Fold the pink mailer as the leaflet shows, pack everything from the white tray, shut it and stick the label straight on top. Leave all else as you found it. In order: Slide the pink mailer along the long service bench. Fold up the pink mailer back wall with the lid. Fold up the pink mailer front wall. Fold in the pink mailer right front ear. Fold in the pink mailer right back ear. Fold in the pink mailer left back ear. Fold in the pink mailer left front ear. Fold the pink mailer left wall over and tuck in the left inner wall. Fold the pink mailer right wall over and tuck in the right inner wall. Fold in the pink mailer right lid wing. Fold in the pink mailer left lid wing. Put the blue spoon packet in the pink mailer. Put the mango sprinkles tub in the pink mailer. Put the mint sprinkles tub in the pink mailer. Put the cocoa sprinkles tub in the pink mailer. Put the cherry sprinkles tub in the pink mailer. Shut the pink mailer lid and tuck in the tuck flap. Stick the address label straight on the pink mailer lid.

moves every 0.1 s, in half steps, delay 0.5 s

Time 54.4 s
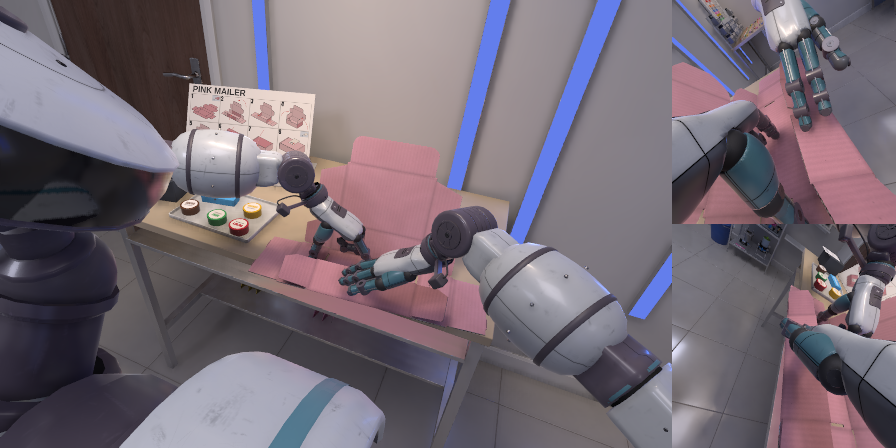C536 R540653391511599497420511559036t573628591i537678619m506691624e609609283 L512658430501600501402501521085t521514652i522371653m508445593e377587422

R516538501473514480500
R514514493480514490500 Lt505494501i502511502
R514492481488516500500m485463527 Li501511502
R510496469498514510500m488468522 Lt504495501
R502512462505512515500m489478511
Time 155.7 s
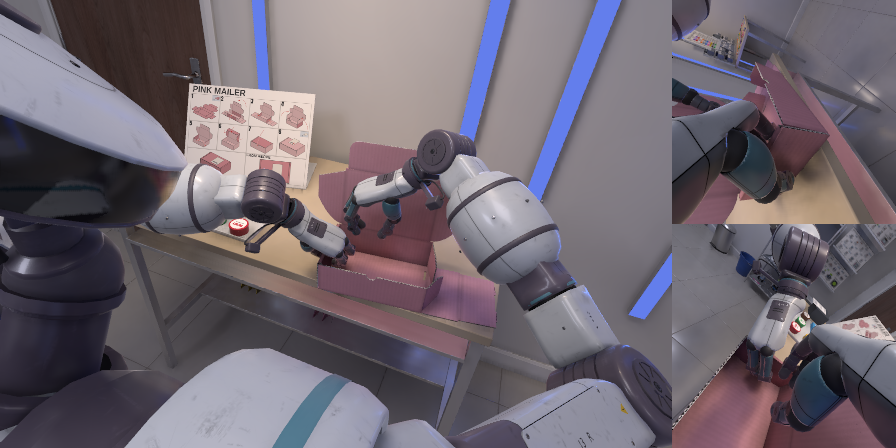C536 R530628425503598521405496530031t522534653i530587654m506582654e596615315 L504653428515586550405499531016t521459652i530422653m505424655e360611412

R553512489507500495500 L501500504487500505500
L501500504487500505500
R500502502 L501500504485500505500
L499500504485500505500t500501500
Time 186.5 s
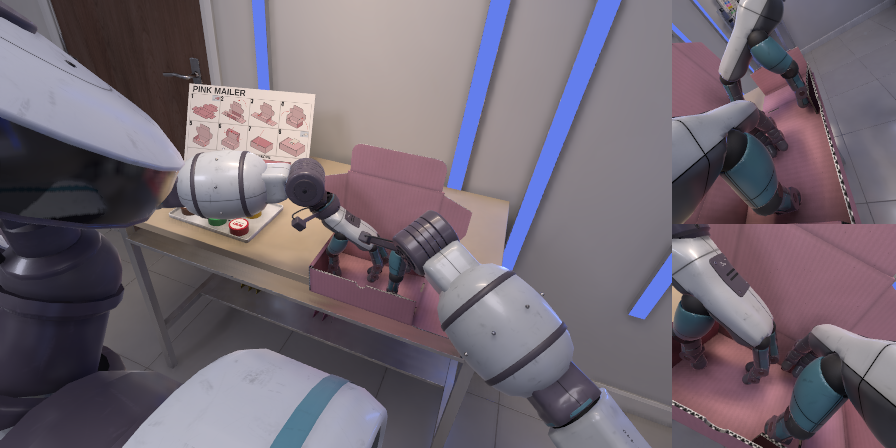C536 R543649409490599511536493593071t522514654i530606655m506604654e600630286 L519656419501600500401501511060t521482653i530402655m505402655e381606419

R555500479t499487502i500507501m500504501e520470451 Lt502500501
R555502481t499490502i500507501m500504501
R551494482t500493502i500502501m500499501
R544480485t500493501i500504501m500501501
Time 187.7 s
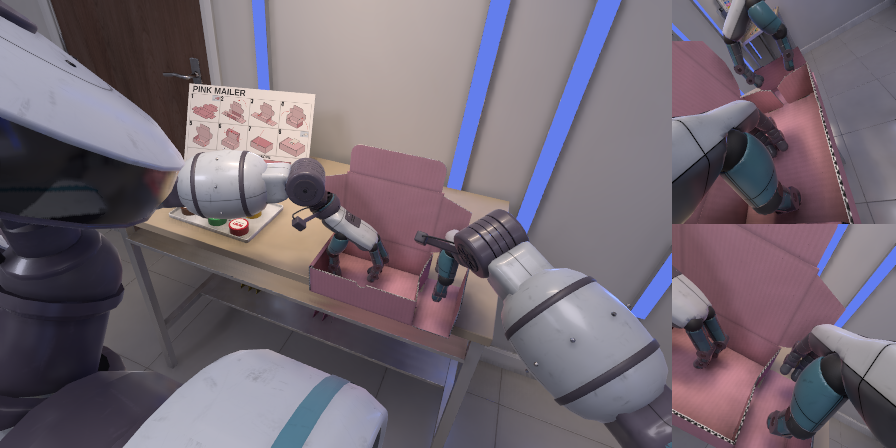C536 R564639399490599511536493593061t521518653i530599654m506599654e608617267 L519656419501600500401501511059t521482653i530403654m505402655e381606419

R508498502504474499500t500499500i500501500m500501500e508480473 Li500499500
R514494501509448498500t500495500i500504500m500504500e514466454 Lt502501500
R517490495511438498500t500492500i500507500m500508500
R516492493511436498500t500490500i500510500m500510500
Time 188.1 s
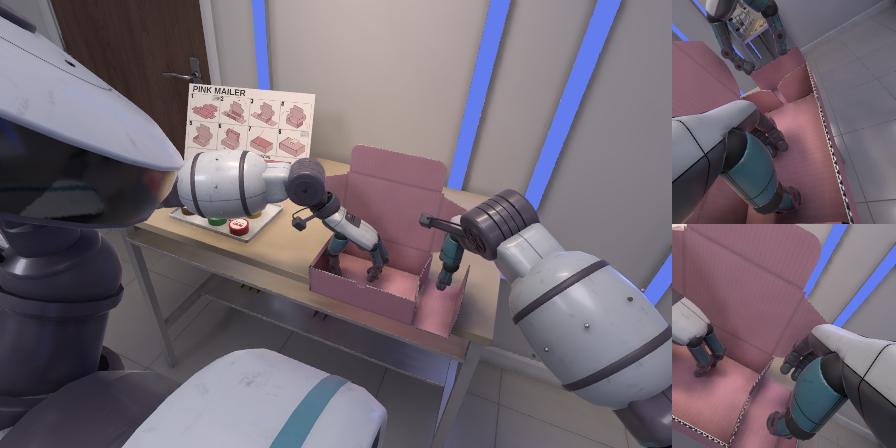C536 R564632399490599511536493593062t521517653i530599654m506599654e609614269 L519656419501600500401501511059t521482653i530403655m505402655e381606419

R517492489513436499500t500489500i500511500m500511500
R515492485514438501500t500489500i500511500m500511500
R512498474518440504500t500490500i500509500m500509500
R507506467523442509500
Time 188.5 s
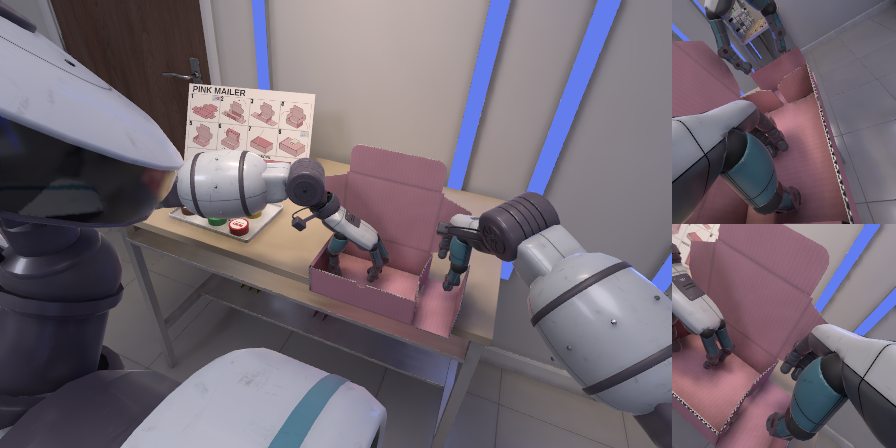C536 R566631399489599512513490599067t521514653i530602654m506602654e611610265 L519656419501600500401501511059t521482653i530403655m505402655e381606419

R500516459529454516500e496494442
R495524456532466521500 Li500499500
R493528456532472523500
R493530458530476525500
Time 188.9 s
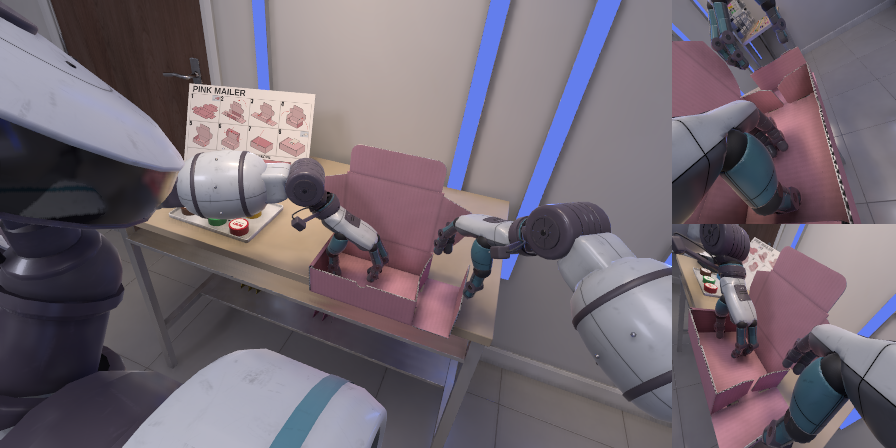C536 R568628395485598515467481592094t521501653i530616655m506616654e612606258 L519656419501600500401501511059t522482653i530403655m505402655e380606419

R492532460530478525500 Lt502501501
R492538461530480525500 Li500498499
R491550465531482529500
R490560471531486535500e442614482 Li500499500
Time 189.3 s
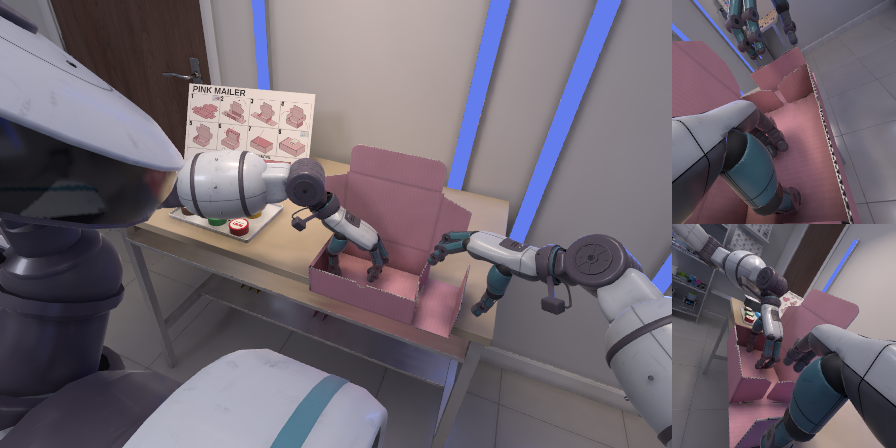C536 R567631386469591528443458571103t521496653i530619654m506619654e611605246 L519656419501600500401501511059t521482653i530403655m505402655e380606419

R486576477534490542500e424634492 Li500501501
R484584487532492543500
R486562509521496529500e424616529
R491530533508498512500e452576545 Li500501500
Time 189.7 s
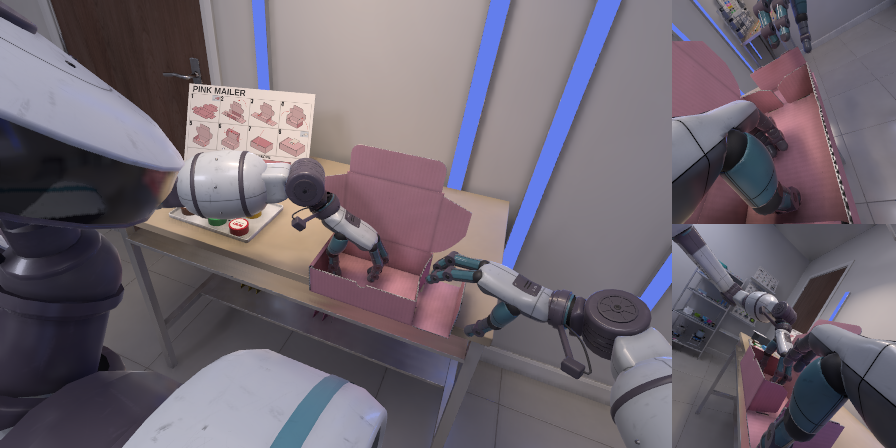C536 R564637378449576541443434549103t521496653i530619654m506619654e606615236 L519656419501600500401501511059t521482653i530402654m505402655e381606419

R500506549e465556558 Lt502500500
R507498555e468550565
R506488540e480530545
R501478516e485518521
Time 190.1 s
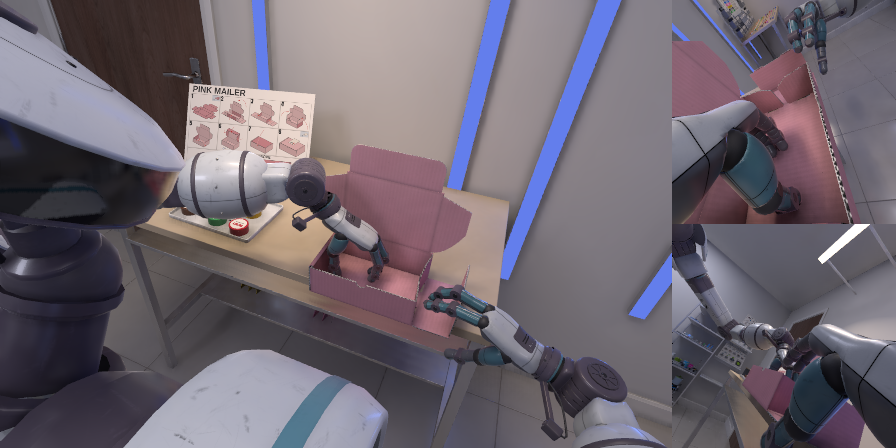C536 R560651374428547552463411528103t521496653i530619654m506619654e591642234 L520656419501600501401501511060t521482653i530402655m505402655e381606419

R497468504e484516509 Li500501500
R497464504e492508507
R496464511t501501500
R496462520
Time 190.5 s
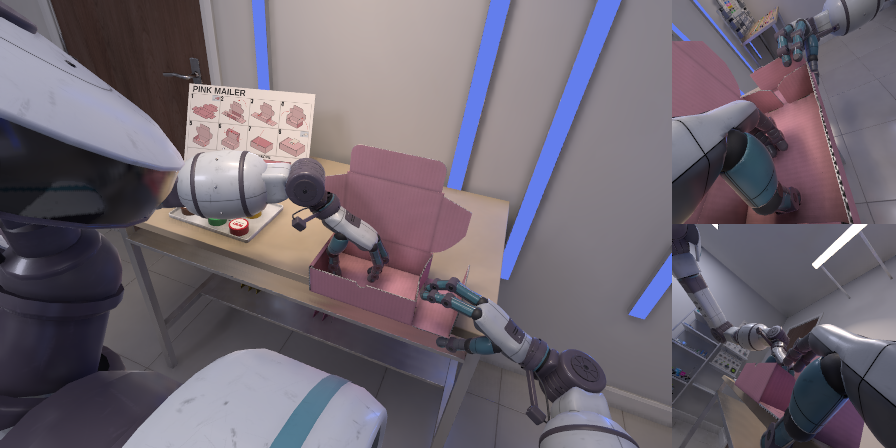C536 R560651384427544552464410526103t521496653i530619654m506619654e581656245 L519656419501600500401501511060t521482653i530402655m505402655e381606419

R493466525500498500500t500503500 Lt501499501
R491472525500496500500t499504501 Li500502500
R494484517
Rt498506501 Li500501499
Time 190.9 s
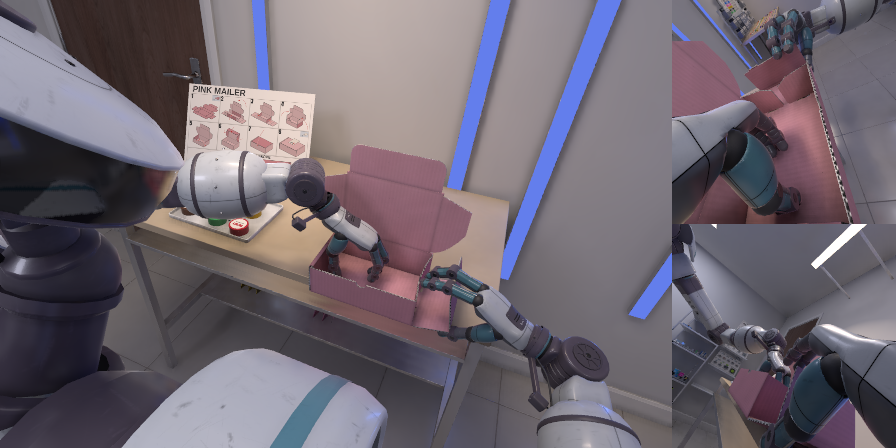C536 R560644385427544552464410526104t521495653i530619654m506619654e579659249 L519656419501600500401501511060t521482653i530402655m505402655e381606419

Lt502499500
Rt498506501
R501502504t499504501i500498500m500499500 Lt503500500i500499501
R512504513500490500500t499502500i500495500m500495500 L498524500
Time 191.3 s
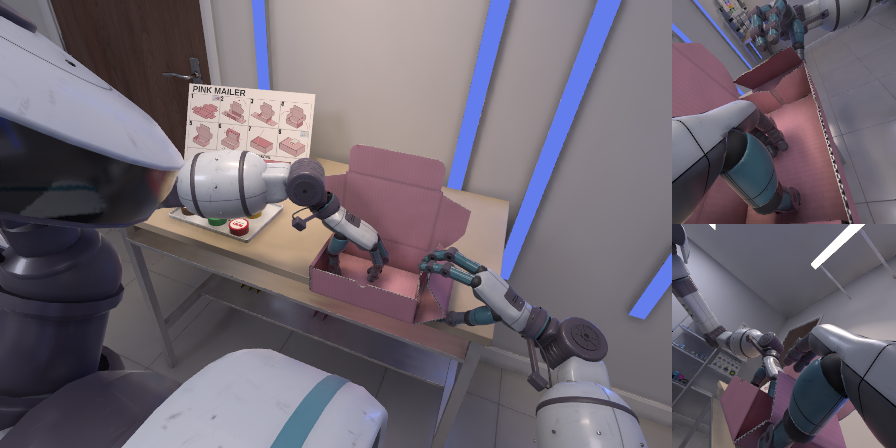C536 R558638390426544550464410526105t523493653i530619654m506619654e581658253 L519656419501600500401501511059t521482654i530403655m505402655e381606419

R525508526500480500500t499501500i500492500m500492500 L498526500m501500500
R530508543500478500500i500490500m500490500 L498528500i500499500
R526508552500480500500i500495500m500495500e513482593
R517498557500482500500i500495500m500495500e511480592 Lt504499500i500498500
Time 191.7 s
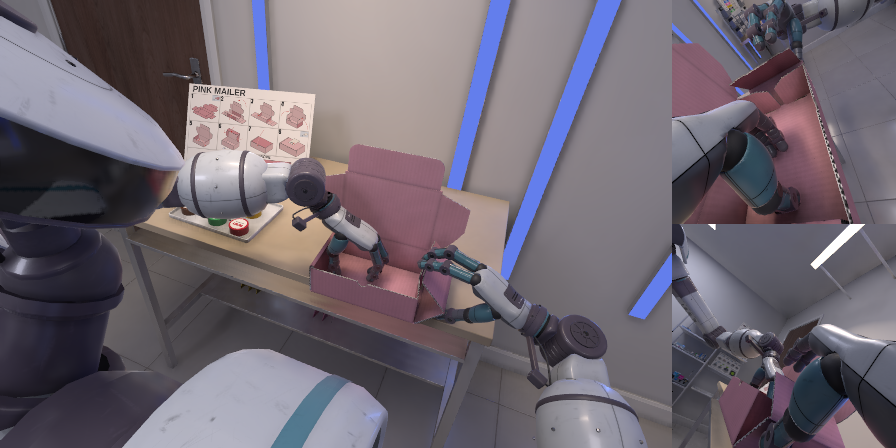C536 R558637390426544550464410526104t522495653i530619654m506619654e581658254 L519656419501600501401500511059t521482653i530404654m505402655e381606419

R507490555498484498500t500508501m500499500e509478586
R491490545496490491500t500517502i500492500m500497500e508480559
R476494536495496485500t500527502i500488500m500495499e512480531 Lt504499501
R468500526493500482500t500527501i500487500m500494499 Li500498500
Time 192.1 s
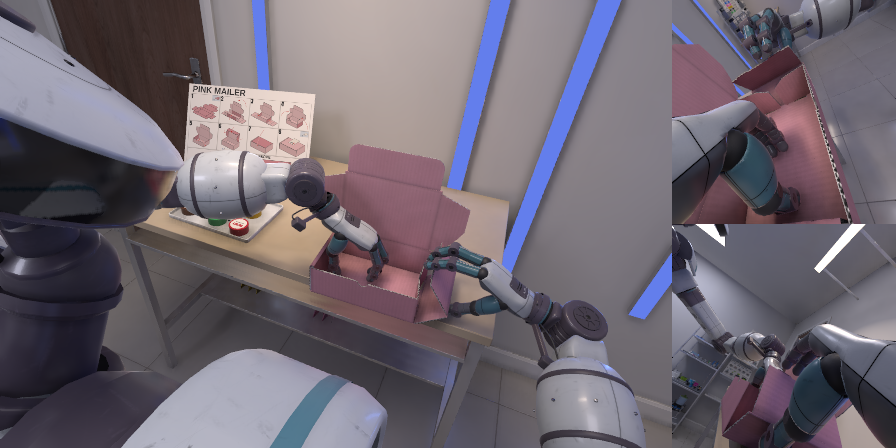C536 R562638395420544541461410520094t522495653i530609654m506610654e582657266 L519656419501600501401501511059t520482653i530403655m506402655e380606418

R467506522492500482500t499520499i500490499m500492499 Lt504499501
R468510518493500482500t498495498i500511500m500503501 Li500498500
R470516516493500482500t498488498i500514500
R473518513495500485500t498486498 Lt505499501i501497501m499500500
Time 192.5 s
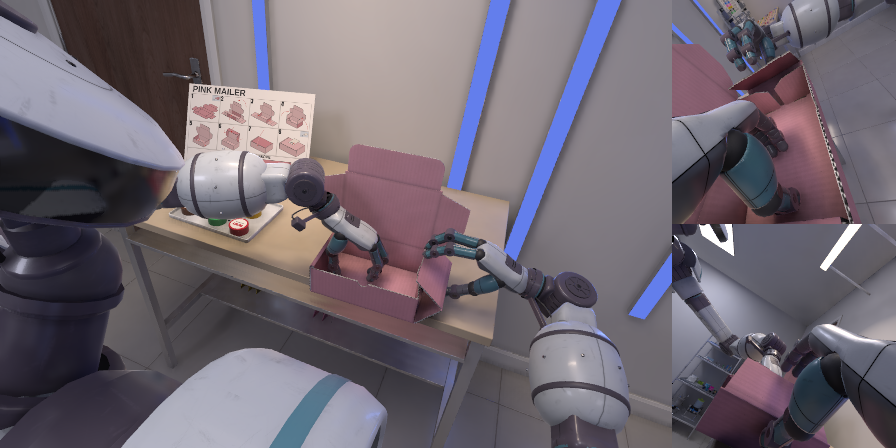C536 R562637404418548532456412518082t523503654i530603655m506607654e584652283 L519656419501600500401501511059t521482653i530403654m506402655e380606418

R479520512496500489500t498491499
R491536502495500493500
R503552495497500493500t499499500
R505544495498500498500t500501500e499504485 Li500497500
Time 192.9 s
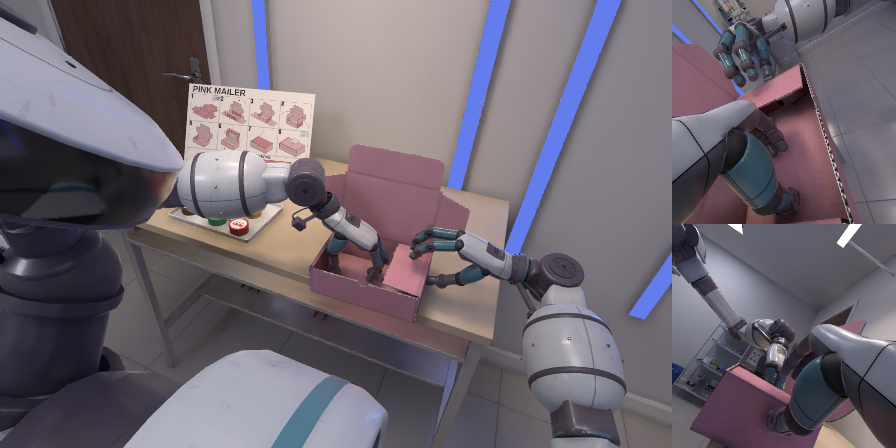C536 R556638408426560529444420522064t523517654i530600655m506603654e587649285 L519656419501600501401501511059t521482653i530403654m506402655e381606419

R504520499t501502501
Rt501503501
Rt501503501
R502504502498500500500t501501501i500498501
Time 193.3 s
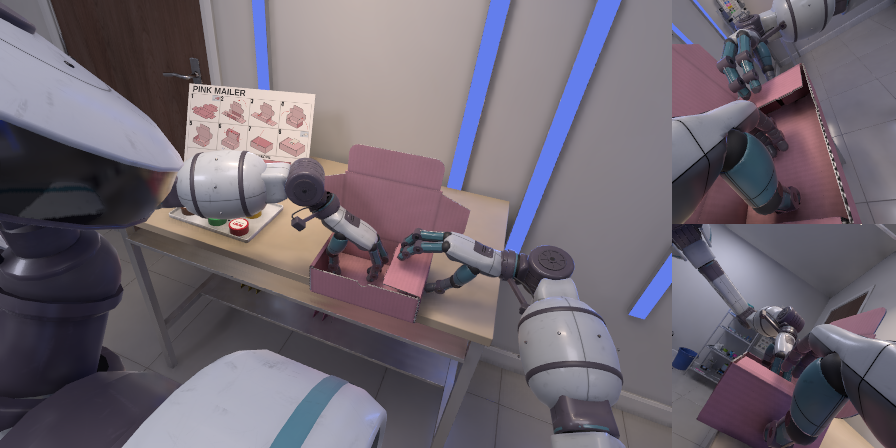C536 R553644408432568526437427525081t520505652i530606654m506606655e588647286 L519656419501600501401501511058t521481653i530403655m505402655e380606419

R498494508496500491500t501501500i500494500
R495484515493500482500t501505500i500496500m500498500
R493488515493500482500t501508500i500497500 Lt505500501
R496498509493500484500i500499500m500498499 Li499498500
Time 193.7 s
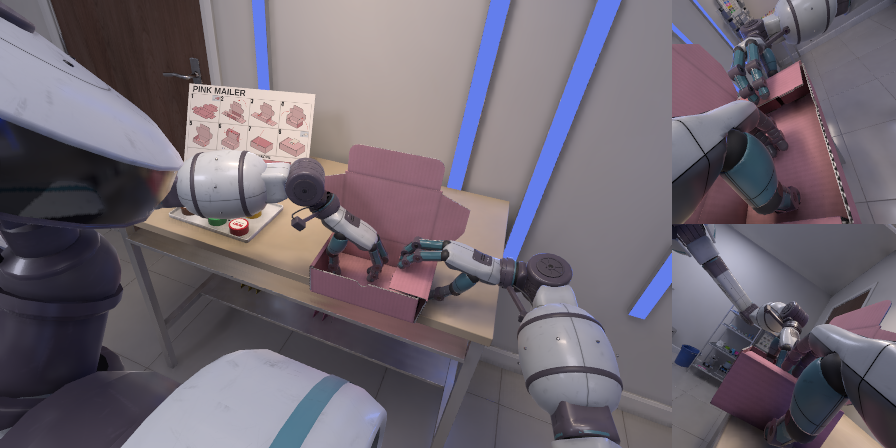C536 R554647408432569526436427525080t520507653i530607654m506607655e588647284 L519656419501600501401501511059t521481653i530402655m505402655e381606419

R497502504495500485500 Lt505500500
R498502502499500484500t500508500i500498500m500498500
R496504501501500484500i500497500 Lt505500500
R496504501499500484500t500507500m500498500 Li500499500
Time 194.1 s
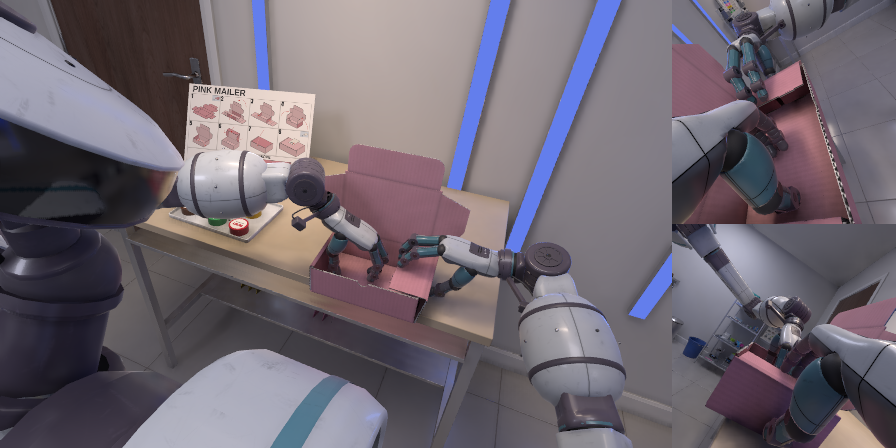C536 R554645409438575524430434528078t521506653i530603654m506606655e590645285 L519656419501600501401501511059t521481653i530402655m505402655e381606419

R498504502500500482500i500497500m500498500
R498504502500500482500t500507500i500497500m500498500
R496506501500500482500i500496500m500498500
R496508501499500484500 Lt506500501
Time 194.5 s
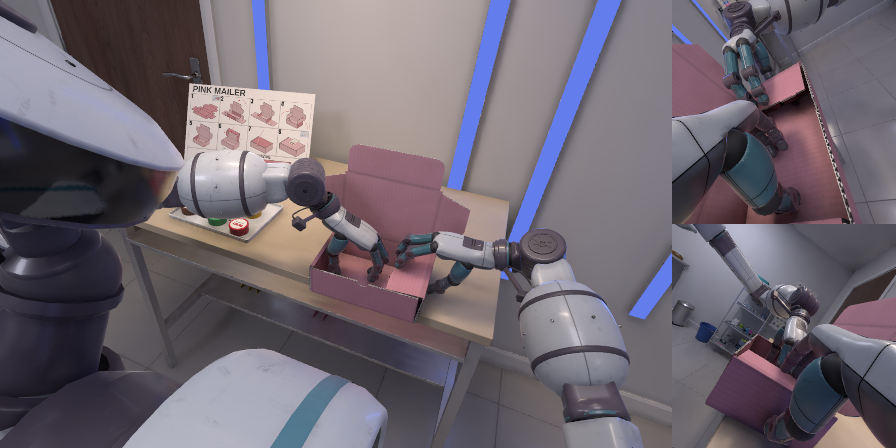C536 R553646409448582522423443529072t522511653i530602655m506604654e593641286 L519656419501600501401501511060t521482653i530402655m505402655e381606419

R498510502501502484500
R500510500501502484500t500505500i501495500m500498500 Lt506499501
R500510500499500484500i501494500 Li500500501
R500510502499500484500m500498500
